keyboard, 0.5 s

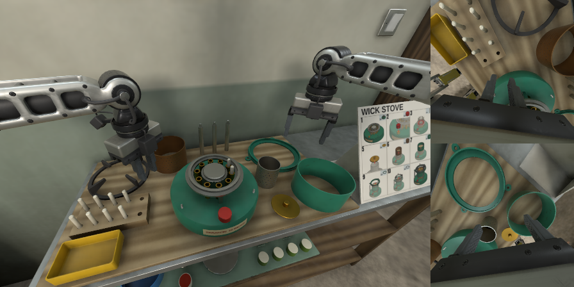R 274 271 427, 0 100 0, 89 0 -45, 90. L -176 300 304, 0 100 1, 46 -1 89, 26. Base. Camera 454, 0 58 82, 100 0 0

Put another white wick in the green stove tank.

L> a70 f52 s9
